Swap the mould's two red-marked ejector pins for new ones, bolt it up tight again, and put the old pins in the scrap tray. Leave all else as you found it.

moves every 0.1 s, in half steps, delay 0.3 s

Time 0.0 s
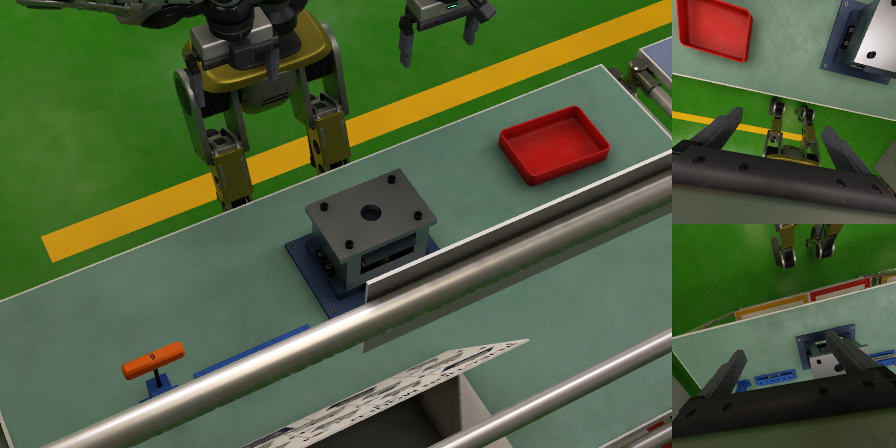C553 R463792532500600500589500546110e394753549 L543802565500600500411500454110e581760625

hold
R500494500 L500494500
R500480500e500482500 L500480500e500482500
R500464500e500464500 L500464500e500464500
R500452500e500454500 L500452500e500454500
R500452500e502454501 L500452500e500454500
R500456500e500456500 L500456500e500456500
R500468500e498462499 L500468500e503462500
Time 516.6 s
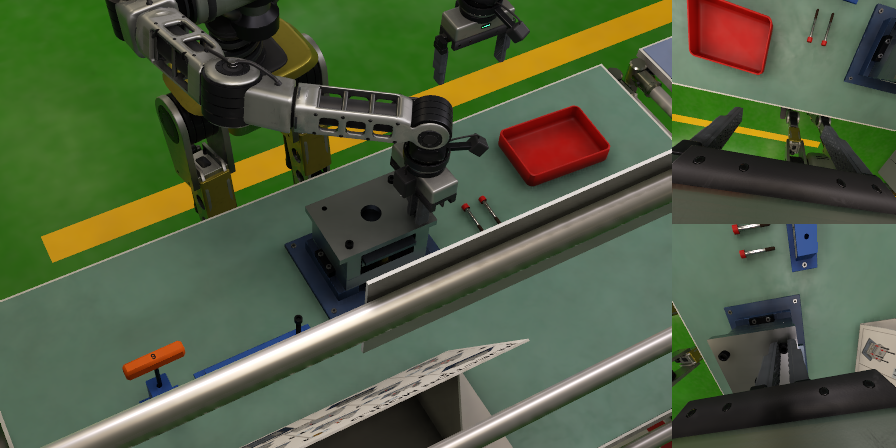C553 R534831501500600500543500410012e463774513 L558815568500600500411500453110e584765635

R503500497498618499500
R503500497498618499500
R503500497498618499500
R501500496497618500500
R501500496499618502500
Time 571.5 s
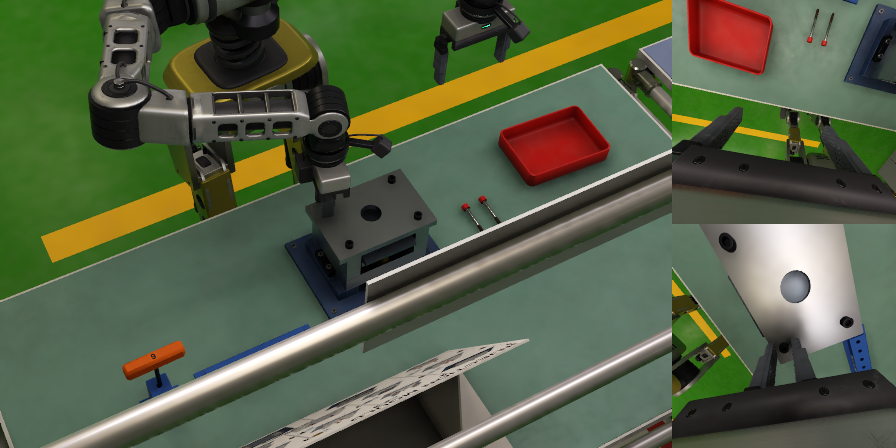C553 R497831506500600500527500404022e425771500 L558815568500600500412500453110e584765635

R500500500500610500500
R500500500500614500500
R500500500500614500500e502484504
R500500500500614500500
R500500500500614500500
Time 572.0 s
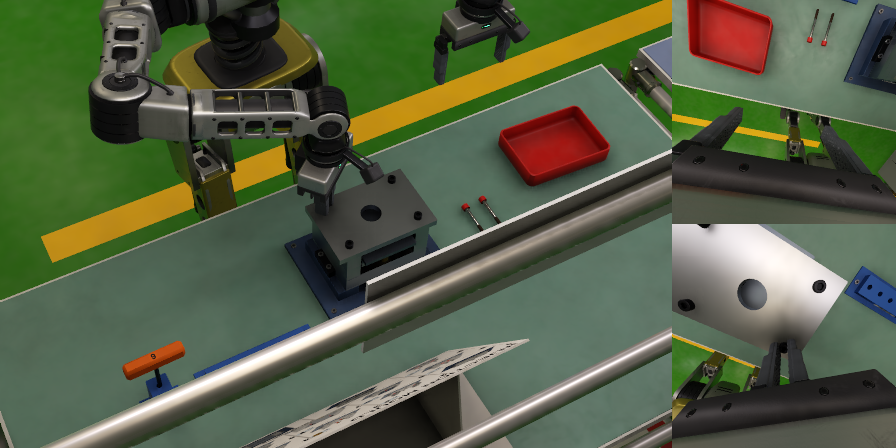C553 R497831506500600500453500412011e426769500 L558815568500600500412500453110e584765635

R500500500499614502500
R500500500499612502500
R500500500499612502500e502480507
R500500500500614500500
R500500500500614500500
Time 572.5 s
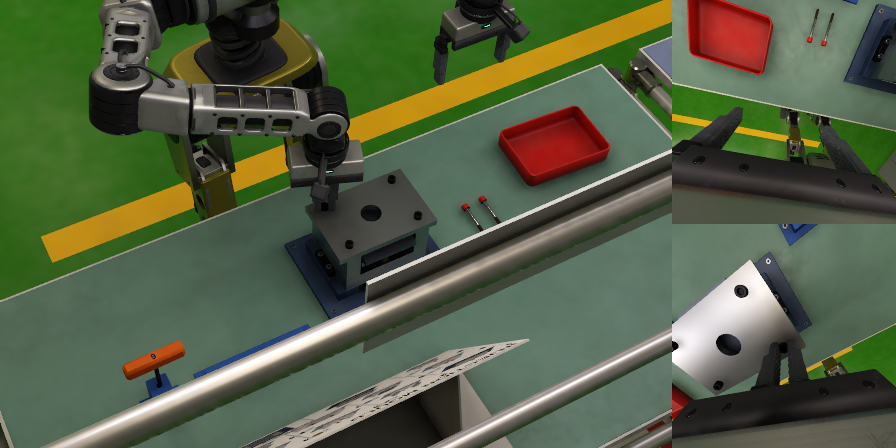C553 R497831506500600500400500497011e426766501 L558815568500600500411500453110e584765635

R500500500499614502500
R500500500499606502510
R500500500500568500500
R500500500500528500500
hold
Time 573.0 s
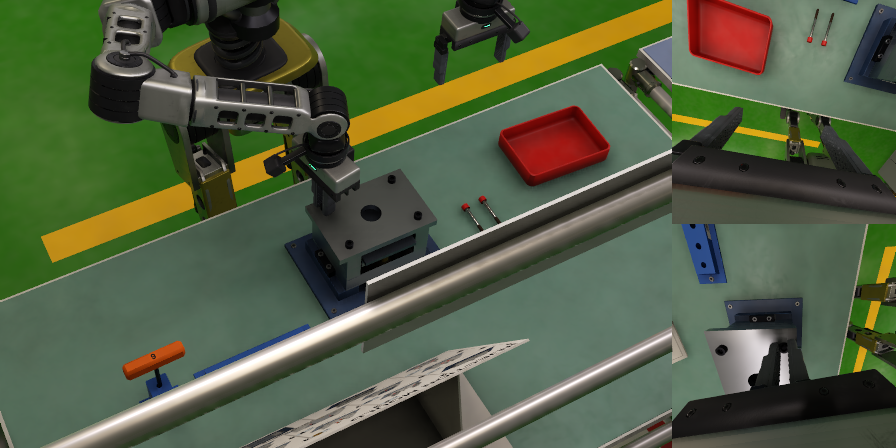C553 R497831506500600500445500584012e427761503 L558815568500600500412500453110e584765635

hold
hold
R498480499
R494460492500498500500
R478446474500488500500
R458448453500474500508
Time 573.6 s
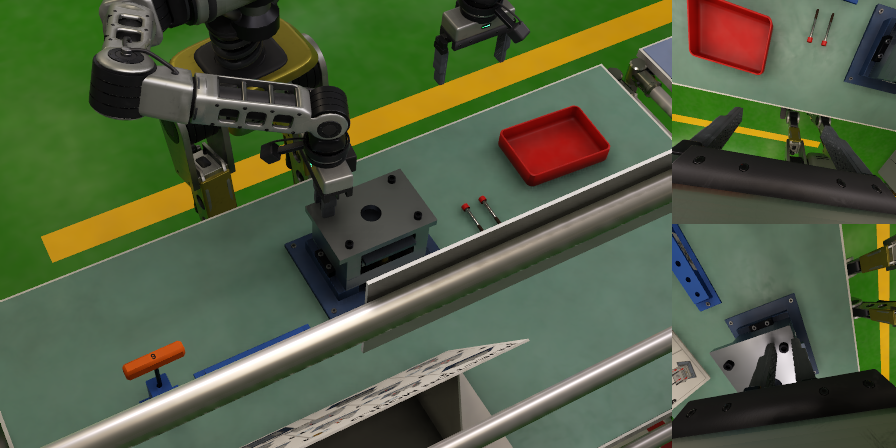C553 R497831506500600500464500593022e427760503 L558815568500600500412500453110e584765635

R439466432501460498500e439502499
R430486419500448500512e434512498
R425496415500444500500
R427498416500442500511
R427498416500442500500
